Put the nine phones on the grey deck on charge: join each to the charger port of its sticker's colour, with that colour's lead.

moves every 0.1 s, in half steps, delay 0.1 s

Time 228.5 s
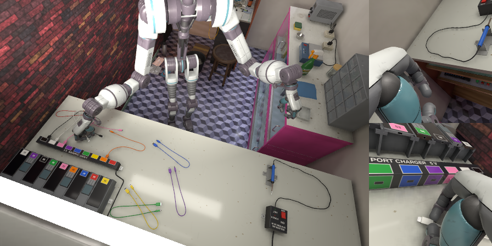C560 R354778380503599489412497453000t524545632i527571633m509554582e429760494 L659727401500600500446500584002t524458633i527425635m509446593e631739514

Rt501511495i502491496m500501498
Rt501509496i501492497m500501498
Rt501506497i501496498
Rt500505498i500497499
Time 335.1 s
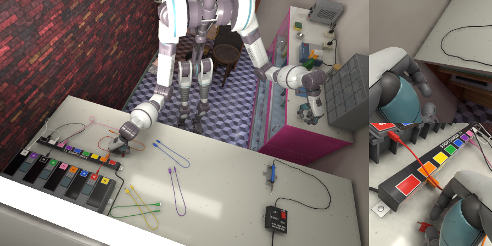C560 R415776353514599491401515505003t524541633i526575635m509554592e473755459 L687727391500600500447500585002t524458633i527425635m509446593e659739504

R491504499
R494506500
R496508499
R498506501t501500500
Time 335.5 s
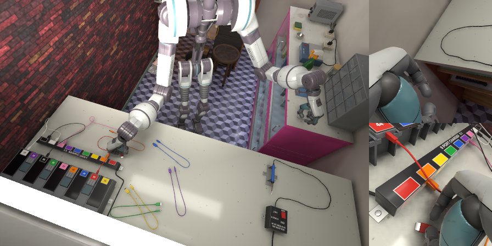C560 R413777353514599491401515505003t524541633i526575635m509554592e472755459 L687727391500600500447500585002t524458633i527425635m509446593e659739504

R500506500
hold
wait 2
R502506499500490500500t500499501e488504514
R506506498500482500500t500499502
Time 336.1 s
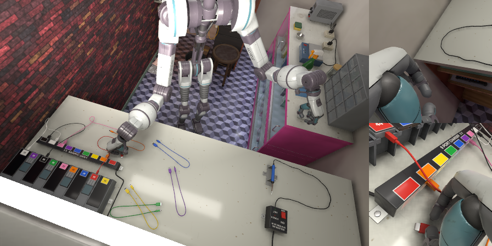C560 R413777353514599490401515505002t524542632i526575635m509554592e471755460 L687727391500600500447500585002t524458633i527425635m509446593e659739505

R509508501500486500500t500498502
R511508503500494500500
R513510502
R513510500t499496503
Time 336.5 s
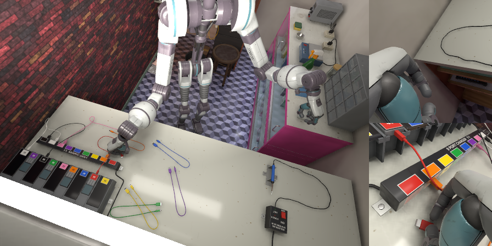C560 R414777353515599491401514496001t525543632i526575635m509554592e470755462 L687727391500600500447500585002t524458633i527425635m509446593e659739505

R509510501
Rt499496504
R502504499t500500499
hold
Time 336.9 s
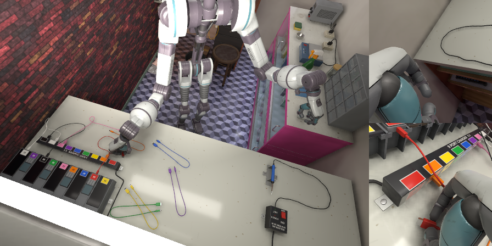C560 R416778353514599491401514496005t524539635i527575635m509554592e471756463 L687727391500600500447500585002t524458633i527425635m509446593e659739505

Ri500501501
R504506499499500511500t500501499
R504510501497500524500t500501500e489510533
R506510500497500524500t500504500i500497501e481510533
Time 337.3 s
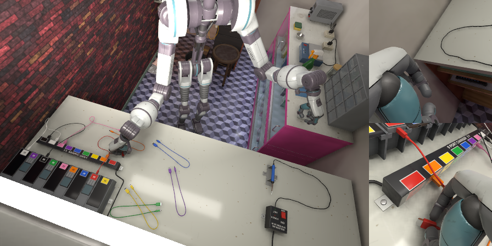C560 R415778353511599491401511496004t524540633i527575635m509554592e471756463 L687727391500600500447500585002t524458633i527425635m509446593e659739505

Rt500505500i500496500
Ri500495500
R500506500t500503500i500495500
Rt500498500i500500501
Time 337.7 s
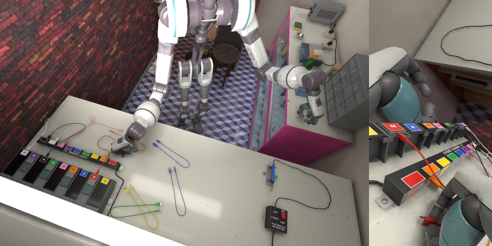C560 R416778353501599489400500496000t524544633i527572635m509554592e469757468 L687727391500600500447500585002t524458633i527425635m509446593e659739504

Rt501503498i501497498m500500499
Rt501507496i501494496m500499496
Rt502510495i502491495
R500502500m500500496
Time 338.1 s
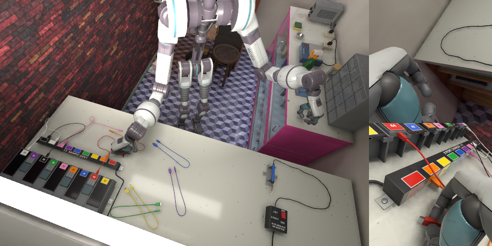C560 R416779353501599489400500496000t524545632i528570634m509554591e469757468 L687727391500600500447500585002t524458633i527425635m509446593e659739504

R500500500t501509497i501492497m500500496e481498506
R500494500m500500496e471496507
R498490501t501510496i501491496m500500496e470496505
R500474500m500500496e480496496
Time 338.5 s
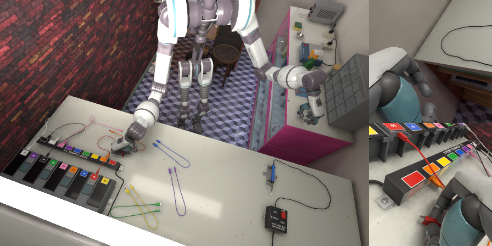C560 R416778353501599490400500496000t524546632i527569634m509554586e466757469 L687727391500600500447500585002t524458633i527425635m509446593e659739504

R500458500e486494490
R502462499i502490496m500501497
R500482500
hold
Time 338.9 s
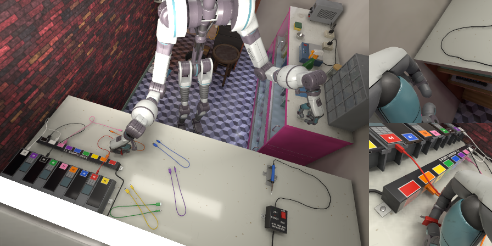C560 R416771353501599489400500496000t524546632i527569634m509554581e463756467 L687726391500600500447500585002t524458633i527425635m509446593e659739504

Rm500501498
hold
R504502499500494500500
R506502494500480500500
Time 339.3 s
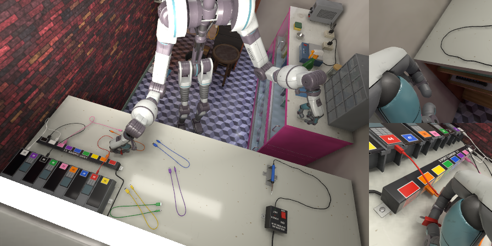C560 R416771353501599490400501496000t524546632i528569635m509555579e463756467 L687727391500600500447500585002t524458633i527425635m509446593e659739504

R510504491500464500500
R514504490500448500500
R516508491500436500500
R514506490499430498500
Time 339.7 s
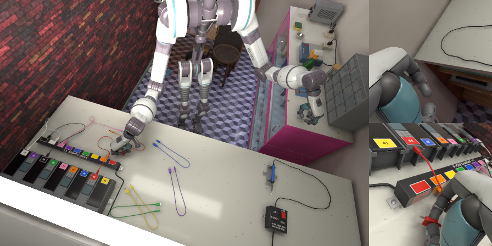C560 R418772351503600491404500472000t524546632i528569635m509556579e458757472 L687727391500600500447500585002t524458633i527425635m509446593e659739504

R512506492499428498500e425488548
R512504492499428498500e417482544
R513504494499428498500e417476538
R513504494499428496500e419470529
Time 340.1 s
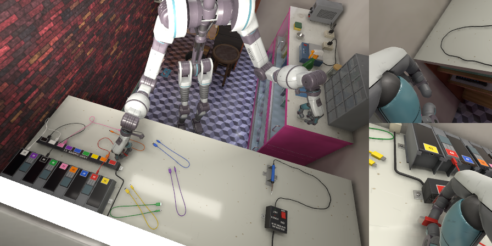C560 R421773349507600494431501428000t524546632i528569635m509556579e442754481 L687727391500600500447500585002t524458633i527425635m509446593e659739504

R513504494499428496500e419462521
R513506494499428496500
R513506494499428496500
R513506496499428496500
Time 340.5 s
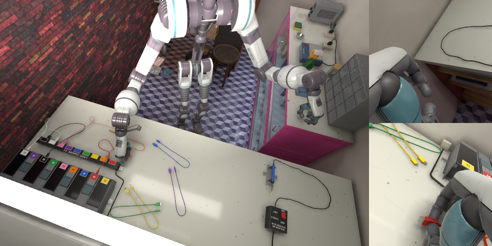C560 R424774348509600499477501403000t524546632i528569635m509556579e425746485 L687727391500600500447500585002t524458633i527425635m509446593e659739504

R513504496501428498500
R513504496501428498500e454456466
R515504495501430496500e470464457
R518506497501432496500
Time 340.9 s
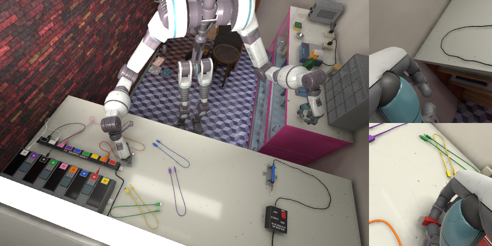C560 R427775348508600504530501404000t524546632i528569635m509556579e412736481 L687727391500600500447500585002t524458633i527425635m509446593e659739504

R518508499501440498500
R516504499499452498500
R513504500499468498500
hold
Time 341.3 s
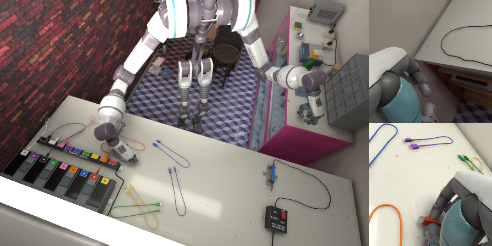C560 R431776347507600507567501426000t524546632i528569635m509556579e409730472 L687727391500600500447500585002t524458633i527425635m509446593e659739504

hold
R500498500502500499500
hold
hold
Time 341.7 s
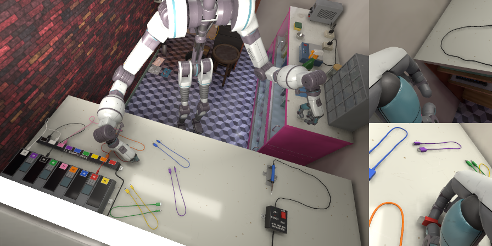C560 R432776347507599508572501430000t524546632i528569635m509556579e409730470 L687727391500600500447500585002t524458633i527425635m509446593e659739504

R503502497500516500500
R505502494500536500500
R505500494500556500500
R505500494498570501500t502510496i501491495e527540548
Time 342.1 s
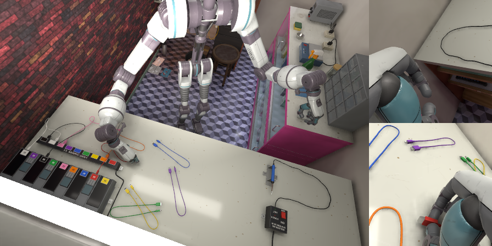C560 R432777347508599508563501422000t524546632i528569635m509556579e409731472 L687727391500600500447500585002t524458633i527425635m509446593e659739504

R505500494498578501500
R505500494498582501500e560556538
R504498493499582502500
R506502494499576502500
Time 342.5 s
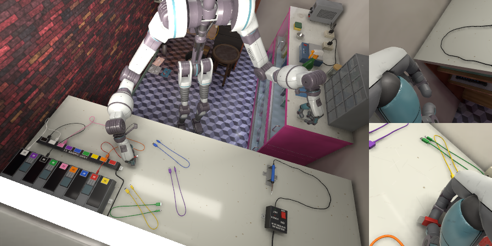C560 R433776345512599502504501400000t524546633i527569635m509556579e422744482 L687727391500600500447500585002t524458633i527425635m509446593e659739504

R506500492499562502500
R505502494499546502500
R501506496499526504500
R500514500t502508496i501493496
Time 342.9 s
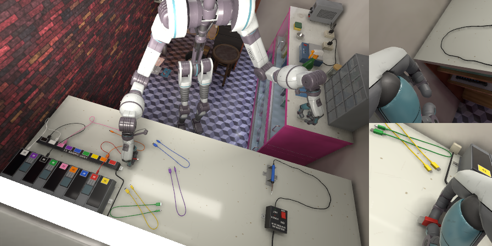C560 R434776343512599497466501406000t524546633i527569635m509556579e432750481 L687727391500600500447500585002t524458633i527425635m509446593e659739504

R500510500t501503499i501497499
Rt500499500i500501500
hold
Rt500499500
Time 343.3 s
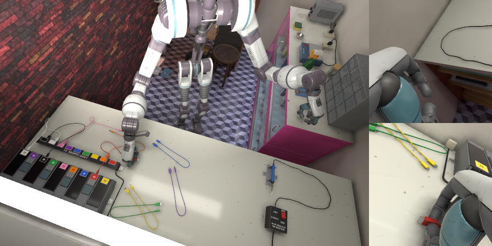C560 R434778343510599496462500407000t524545633i528569635m509556579e434751481 L687727391500600500447500585002t524458633i527425635m509446593e659739504

Ri500501500
Rt500497500i499503500
Rt500492501i499508500m500499504
Rt500487502i498513500m500500507
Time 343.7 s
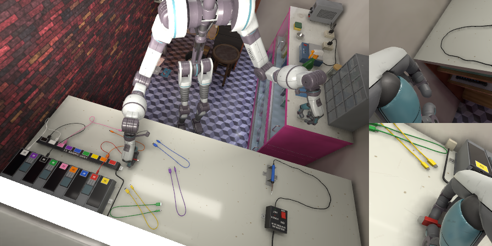C560 R434778343510599497463500407000t524544633i527571635m509556579e434751481 L687727391500600500447500585002t524458633i527425635m509446593e659739504

Rt500487502i498513500m500500507
Rt500490500i499506500m500500508
Rt500493500i500499501m500500507
Rm500499505
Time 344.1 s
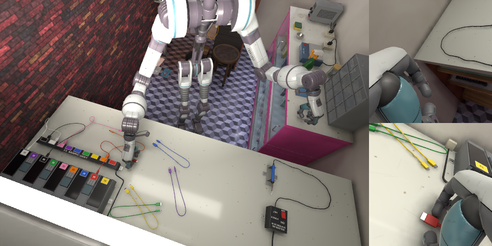C560 R434778343510599497463500407019t524530633i525585635m509555589e434750481 L687727391500600500447500585002t524458633i527425635m509446593e659739504

Rt500502500m500500503
Rt500504500i500499500
Rt500505500m500500501
Rt500501500i500498500
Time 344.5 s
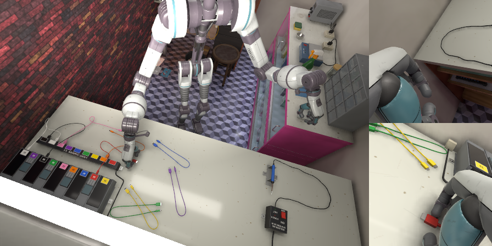C560 R434778343510599496463500407017t524530633i526582635m509555592e434751481 L687727391500600500447500585002t524458633i527425635m509446593e659739504

Rt501504498i501494498m500500498
Rt501509497i502490496m500499496
Rt501510497i502491496
R500498500t500499502i499505502m500500502
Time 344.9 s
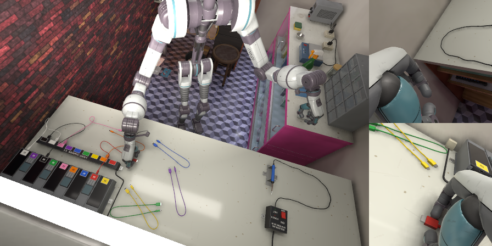C560 R434778343510599497463500407009t525536632i527576633m509554591e434751482 L687727391500600500447500585002t524458633i527425635m509446593e659739504

R498484501t499495502i498509504
R496468501t499494502i498508503
R487460504t499498501
R479464506
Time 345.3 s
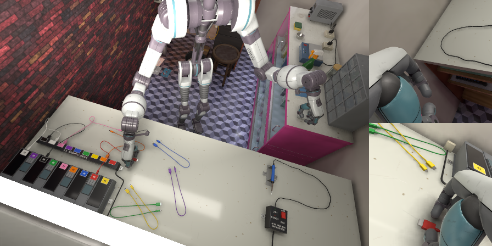C560 R434774344509599496463500407013t524535633i526582635m509554593e432750481 L687727391500600500447500585002t524458633i527425635m509446593e659739504

R477472507
R480480504i500499500
R489490504
hold
